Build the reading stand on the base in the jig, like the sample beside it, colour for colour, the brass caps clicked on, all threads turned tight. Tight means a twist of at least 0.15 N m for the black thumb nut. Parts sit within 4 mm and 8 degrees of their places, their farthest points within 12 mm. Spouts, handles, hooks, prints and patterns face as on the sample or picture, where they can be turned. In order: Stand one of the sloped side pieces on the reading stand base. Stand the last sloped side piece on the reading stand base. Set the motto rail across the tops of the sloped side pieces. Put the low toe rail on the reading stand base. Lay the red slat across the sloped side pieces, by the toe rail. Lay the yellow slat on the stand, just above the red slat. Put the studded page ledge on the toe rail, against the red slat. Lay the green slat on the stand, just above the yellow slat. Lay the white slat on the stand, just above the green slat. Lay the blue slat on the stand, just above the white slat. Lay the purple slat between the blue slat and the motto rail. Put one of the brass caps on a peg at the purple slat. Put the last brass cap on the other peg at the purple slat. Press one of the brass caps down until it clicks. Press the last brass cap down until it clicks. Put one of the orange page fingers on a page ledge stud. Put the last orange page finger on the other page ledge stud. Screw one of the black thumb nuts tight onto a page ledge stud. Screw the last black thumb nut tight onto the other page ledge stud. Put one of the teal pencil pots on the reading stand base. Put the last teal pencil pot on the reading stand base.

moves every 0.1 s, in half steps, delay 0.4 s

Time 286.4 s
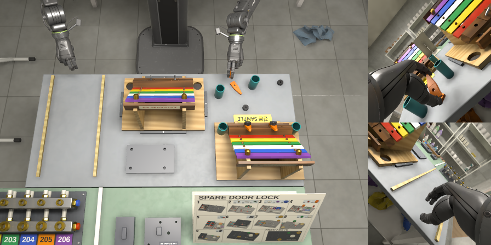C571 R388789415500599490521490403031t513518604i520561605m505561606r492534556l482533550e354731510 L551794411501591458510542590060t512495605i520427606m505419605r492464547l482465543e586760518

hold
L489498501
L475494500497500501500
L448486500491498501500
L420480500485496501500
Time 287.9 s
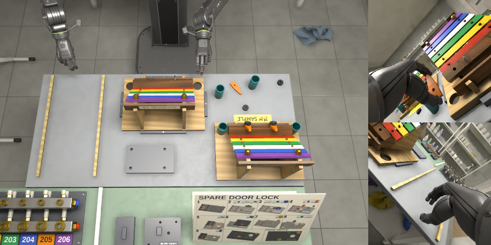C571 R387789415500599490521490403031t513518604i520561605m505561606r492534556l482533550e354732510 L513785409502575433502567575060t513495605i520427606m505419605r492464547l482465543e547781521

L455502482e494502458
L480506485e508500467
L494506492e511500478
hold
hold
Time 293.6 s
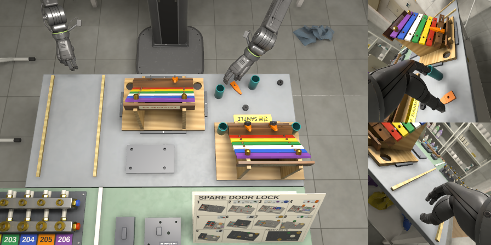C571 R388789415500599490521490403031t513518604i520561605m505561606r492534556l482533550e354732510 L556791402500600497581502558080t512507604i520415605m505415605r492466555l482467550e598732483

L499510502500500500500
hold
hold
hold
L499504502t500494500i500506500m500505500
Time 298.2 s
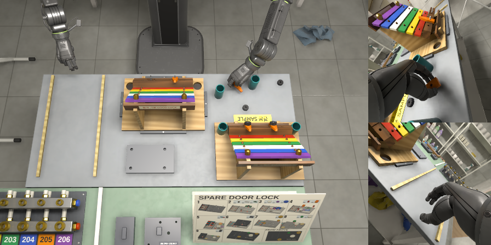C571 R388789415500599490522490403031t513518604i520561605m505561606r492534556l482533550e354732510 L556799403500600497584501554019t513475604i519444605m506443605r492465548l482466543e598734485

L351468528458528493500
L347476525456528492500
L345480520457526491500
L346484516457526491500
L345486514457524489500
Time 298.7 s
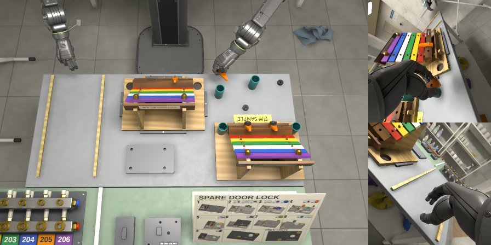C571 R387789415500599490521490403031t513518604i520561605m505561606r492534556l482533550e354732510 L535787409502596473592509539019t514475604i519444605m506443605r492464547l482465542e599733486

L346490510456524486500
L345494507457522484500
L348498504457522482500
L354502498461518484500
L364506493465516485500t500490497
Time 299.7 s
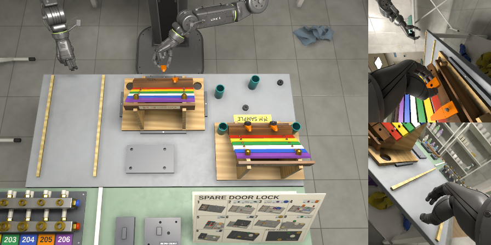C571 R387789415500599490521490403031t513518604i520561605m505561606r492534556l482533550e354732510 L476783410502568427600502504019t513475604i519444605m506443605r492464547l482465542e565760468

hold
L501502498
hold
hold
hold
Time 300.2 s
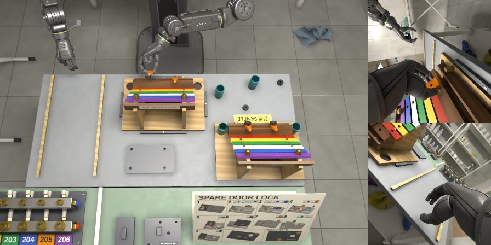C571 R387789415500599490521490403031t513518604i520561605m505561606r492534556l482533550e354732510 L468786406502564423600500502019t513475604i519444605m506443605r492464547l482465542e559762466

L504500501
L506500502499502502500
L506500500
L507502498501504503500
L506504495
L504506493
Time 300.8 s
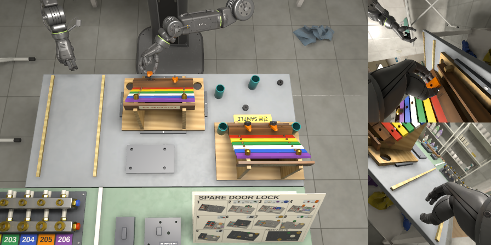C571 R387789415500599490521490403031t513518604i520561605m505561606r492534556l482533550e354732510 L467786406501564423600500501019t513475604i519444605m506443605r492464547l482465542e559762466

L505510491
L504510487
L502512486
L503512484
L502510488
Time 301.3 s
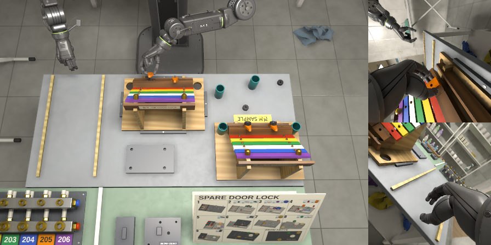C571 R387789415500599490521490403031t513518604i520561605m505561606r492534556l482533550e354732510 L468787405499564423600501500019t513475604i519444605m506443605r492464547l482465542e560761466

L501508490
hold
hold
hold
hold
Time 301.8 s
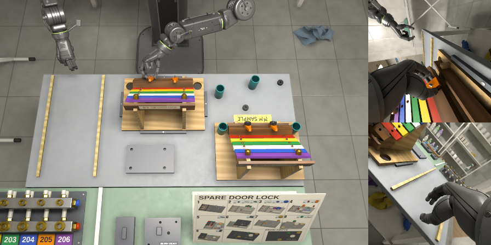C571 R387789415500599490521490403031t513518604i520561605m505561606r492534556l482533550e354732510 L468790402499564423600501500019t513475604i519444605m506443605r492464547l482465542e559761465

Lt500495499i500502500m500502500
L503502497t500499500i500499500m500500501
Lt500501500m500499500
L503502499t500501500i500498500m500498500
L501498503t500502500i500498500m500497500
L502494507t500503500i500497500m500496500
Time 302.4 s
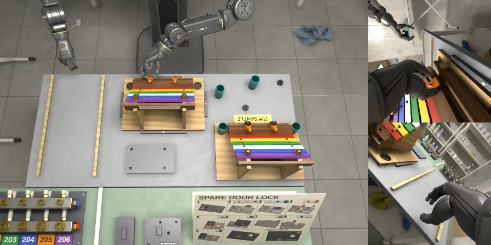C571 R387789415500599490521490403031t513518604i520561605m505561606r492534556l482533550e354732510 L468790401499564423600501499019t513476604i519444605m506443605r492464547l482465542e559761465

L503486516t500509500i500494500m500492500r500502502l500501503
L507478525t500509500i500496500m500495500r500503503l500501502
L523468533501498503500t500505500m500498501r500501505l501502505
L549464532503498503500r500500504l500501502
L583466524508492509500r500500503l501502503
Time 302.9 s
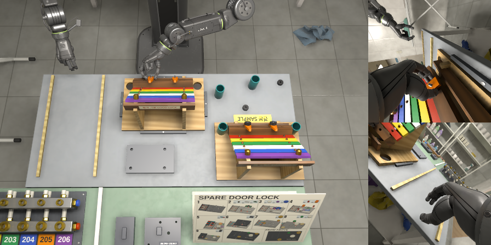C571 R387789415500599490521490403031t513518604i520561605m505561606r492534556l482533550e354732510 L468790401499564423600501500024t513477604i519441605m506441605r492464547l482465542e559761465

L611470514512488514500l500501502
L630476506519480521500r500500502
L640480502523474526500l500500501
L642484501527470527500r500500502l500500501
L645488500527468527500
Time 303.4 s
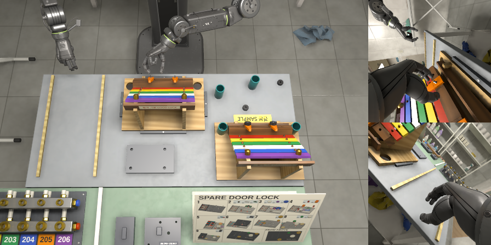C571 R387789415500599490522490403031t513518604i520561605m505561606r492534556l482533550e354732510 L474785406499565424600503501036t513485604i519437605m506436605r492466553l482467547e566760468

L645490498528468526500l500500501
L645492498528466526500
L647494498528464524500
L647496498528464524500
L647498498529462522500
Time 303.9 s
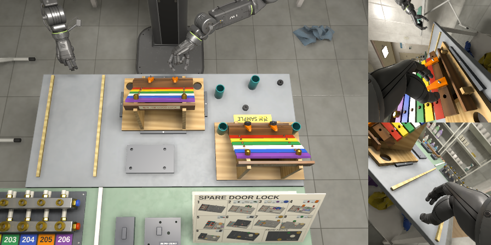C571 R387789415500599490522490403031t513518604i520561605m505561606r492534556l482533550e354732510 L503781407499577436596518521036t513485604i519437605m506436605r492466555l482468549e589748482

L646500496529462520500
L646500496528460517500
L646502496528460517500
L645504498527460515500
L645508498527460513500
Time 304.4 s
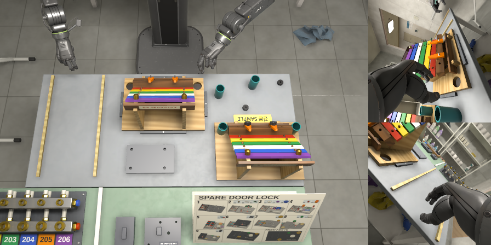C571 R388789415500599490522490403031t513518604i520561605m505561606r492534556l482533550e354732510 L529781407499587451586526545036t513485604i519437605m506436605r492466555l482468550e600736491

L645510498527458513500
L645512498528458511500
L646516496529458509500
L644520497529458507500
L641528498528458505500
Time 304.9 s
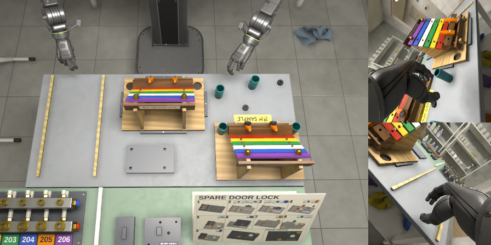C571 R388789415500599490522490403031t513518604i520561605m505561606r492534556l482533550e354732510 L557783407499595468567524570036t513485604i519437605m506436605r492466555l482468550e606723499

L637534497526458504500
L628544499522464503500
L613554500518472502500
L585560502513480500500
L558560502509488499500
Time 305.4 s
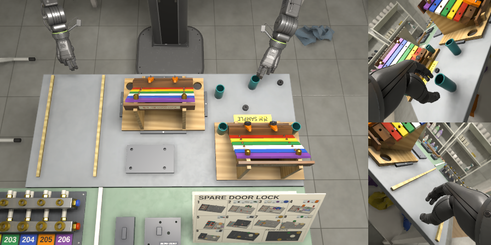C571 R388789415500599490521490403031t513518604i520561605m505561606r492534556l482533550e354732510 L585786406499599487543512589036t513485604i519437605m506436605r492466555l482468550e607719500

L531548501e489522482
L514534502
L506518502501498498500
hold
hold
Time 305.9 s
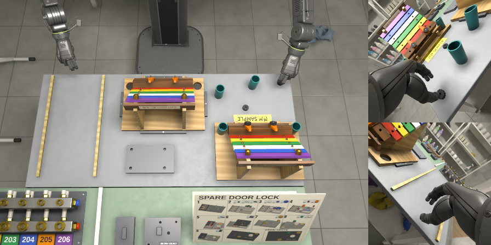C571 R388789415500599490522490403031t513518604i520561605m505561606r492534556l482533550e354732510 L607798406499600499525501597036t513485604i519437605m506436605r492466555l482468550e605726496

hold
hold
hold
hold
L497498501
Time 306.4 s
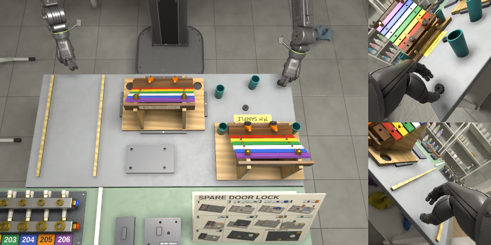C571 R388789415500599490522490403031t513518604i520561605m505561606r492534556l482533550e354732510 L608801406499600500524500597036t513485604i519437605m506436605r492466555l482468550e604727495

hold
L497498501
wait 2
L499504502
L499510502
L499520502501500498500
L500528500
L500534500
L502534501
L499528502
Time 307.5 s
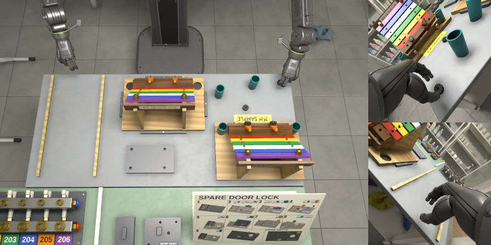C571 R388789415500599490521490403031t513518604i520561605m505561606r492534556l482533550e354732510 L608802406499600500524500597036t513485604i519437605m506436605r492466555l482468550e604728495

L501518503
L499510502
L499504502
hold
hold
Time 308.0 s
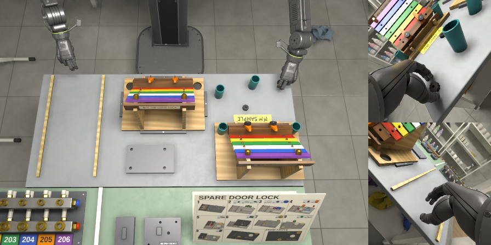C571 R388789415500599490521490403031t513518604i520561605m505561606r492534556l482533550e354732510 L608808406500600500524500597036t513485604i519437605m506436605r492466555l482468550e602731493

Lm499500500
Lt500497500i500502500m500503500
Lt500492500i500508500m500509500
Lt500493500i501507500m500507500
Lt500493499i500503500m500503499r500500499
Lt501486497i499505499m500505498r500500497l501499498
Lt501483495i499507498m500507497
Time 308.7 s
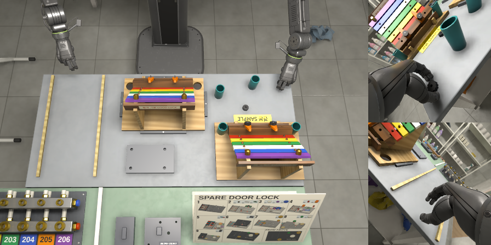C571 R388789415500599490521490403031t513518604i520561605m505561606r492534556l482533550e354732510 L608809406500600500524500597033t513484605i519438605m505438605r492466555l482468550e602732493

hold
Li499508498m499508498r500500498l500500498
Lr500500498
Lr500500498l500500498
Lr500500498l500499498
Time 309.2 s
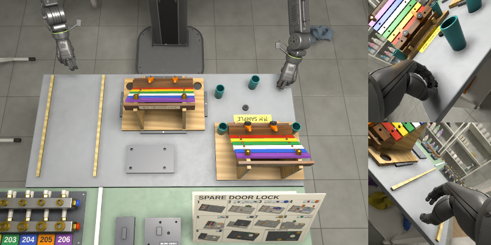C571 R388789415500599490521490403031t513518604i520561605m505561606r492534556l482533550e354732510 L608809406500600500524500597017t513474603i520444605m506444604r492466553l483467548e602732493

hold
Li499506498r500500498l500499498
hold
L499498502
L499496502t500487496r499499499l500499499
hold
L499494502
L499488502
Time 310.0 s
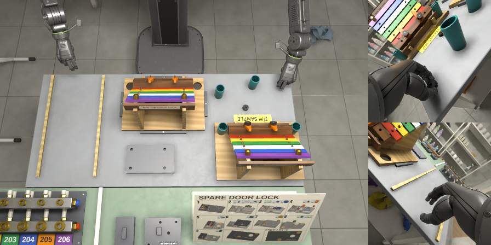C571 R388789415500599490521490403031t513518604i520561605m505561606r492534556l482533550e354732510 L608809406500600500524500597017t513474604i519445605m505445605r492466549l482466544e602732493

L499478502r500499499
L497458501
L489434503
L469414505
L441402507
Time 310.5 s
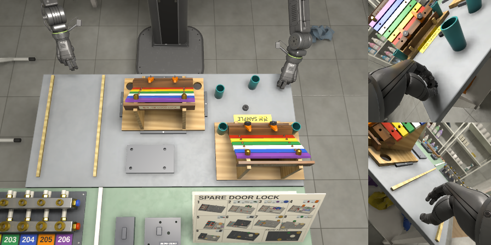C571 R388789415500599490522490403031t513518604i520561605m505561606r492534556l482533550e354732510 L608808406500600500524500597017t513474604i519445605m505445605r491465548l482465543e603731493

L412410508
L388424511
L369442509
L359458508
L355468507
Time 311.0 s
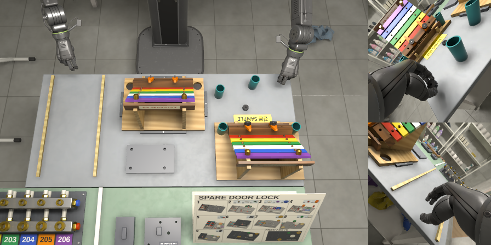C571 R388789415500599490521490403031t513518604i520561605m505561606r492534556l482533550e354732510 L604796406500600500524500597017t513474604i519445605m505445605r491465547l482465543e605724496

L353478508496500501500t499488497m500508497r500499500
L354484510487504500500
L354488510477508501500
L358492512465510499500
L362494511458512499500t501487496i500505499
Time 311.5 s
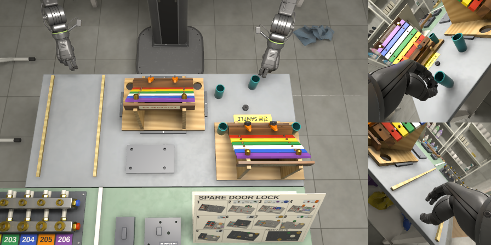C571 R388789415500599490521490403031t513518604i520561605m505561606r492534556l482533550e354732510 L580785407501600501524499597017t513474604i519445605m505445605r491465547l482465543e607719498

L366496512452514499500
L369496511450516499500t501485496i500507499m500509497e467576485
L369498509451516497500e459588485
L369500509449514494500e448600486
L370502507449514494500
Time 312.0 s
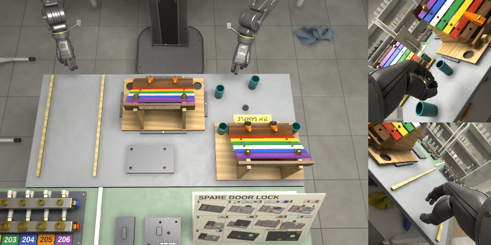C571 R388789415500599490521490403031t513518604i520561605m505561606r492534556l482533550e354732510 L552783409502599485529514595017t512475604i519445605m505445605r492464547l482465543e604727495

L370502507450512493500
L372504506450512493500
L374506506451512491500
L377508503454510492500e404594499
L384510501459508491500e405580495
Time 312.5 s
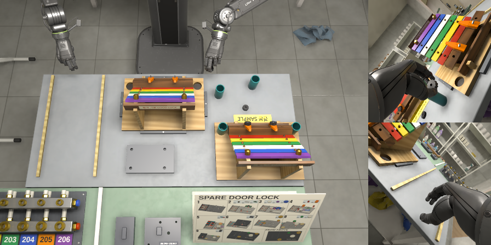C571 R387789415500599490521490403031t513518604i520561605m505561606r492534556l482533550e354732510 L526783409502589454539542582017t512475604i520446605m505445605r492464547l482465543e596744492

L403512496470506495500
L425512491480504496500
L455512490
L478510489
hold
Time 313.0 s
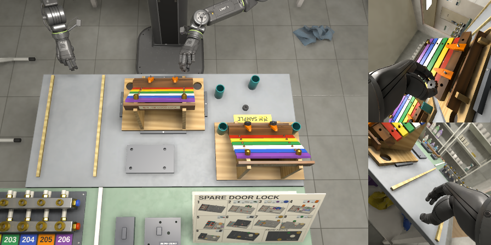C571 R387789415500599490521490403031t513518604i520561605m505561606r492534556l482533550e354732510 L502784408502570429547562563017t512475604i520446605m505445605r492464547l482465543e578764491

Lt502485495i498506498
hold
L502500501
hold
hold
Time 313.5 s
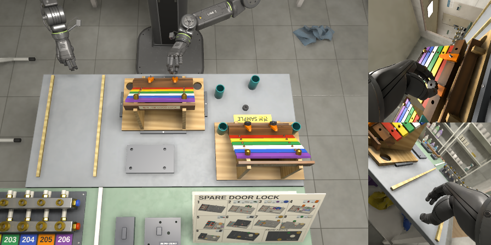C571 R387789415500599490521490403031t513518604i520561605m505561606r492534556l482533550e354732510 L492786406502564423549566557017t512475604i520446605m505445605r492464547l482465543e569770490

hold
hold
L505500504
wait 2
L504498501
hold
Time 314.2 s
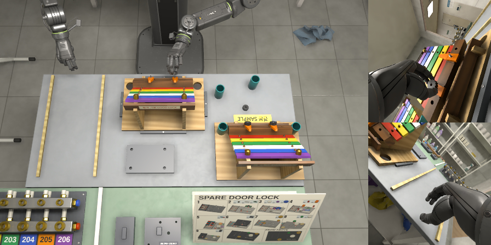C571 R387789415500599490521490403031t513518604i520561605m505561606r492534556l482533550e354732510 L492786406502564423549566556017t513475604i519446605m505445605r492464547l482465543e569770489

L502498501
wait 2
L502500501497502501500
Lt500485495
L504504499
L506506495499502502500
L505508491
